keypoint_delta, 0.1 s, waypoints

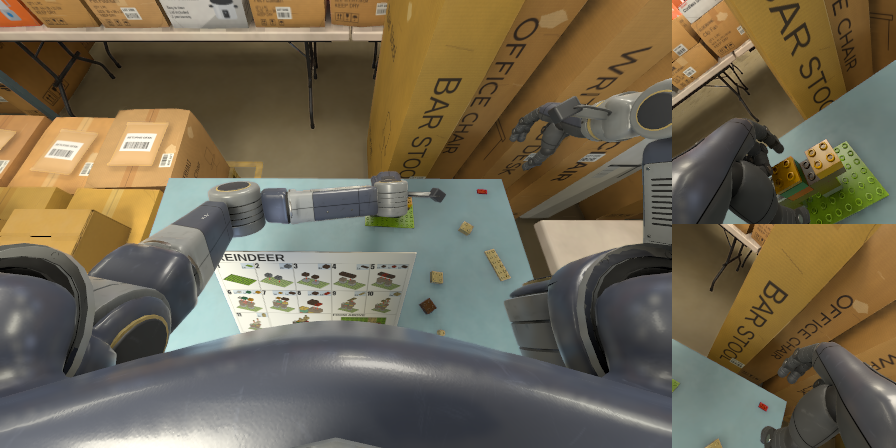R 398 405 351, -1 100 0, 7 0 100, 60, tips 15 9 124, 24 84 125, 6 85 126, -10 40 66, -21 39 60. L 160 625 360, 13 99 1, -7 2 -100, 47, tips 15 -4 124, 15 -89 125, 6 -43 74, -10 -41 64, -22 -39 58. Base. Head 0 66. Camera 1508, 0 91 41, 100 0 0

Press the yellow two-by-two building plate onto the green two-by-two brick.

R500501500502499496501499505t500500500i500500500m500500500r500499499l501500500 L502499501496500495497500504t500500500i500500499m500500501r500500502l501500502 B499499500 E499498
